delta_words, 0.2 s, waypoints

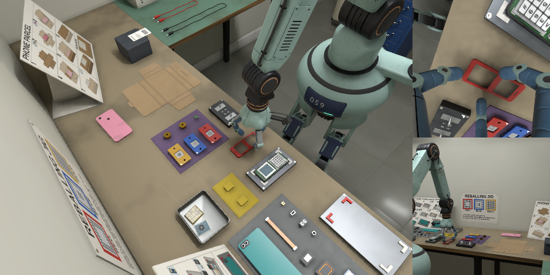R 108 702 500, 0 100 0, -78 0 -62, 59, tips 0 -37 139, 33 18 139, -32 19 139. Base. Camera 1548, -5 81 58, 100 6 0

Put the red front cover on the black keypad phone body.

R right 1 down 16 away 1 tipaway 2 tipright 2 close 1t500500500i500500500m500500500 B499500500
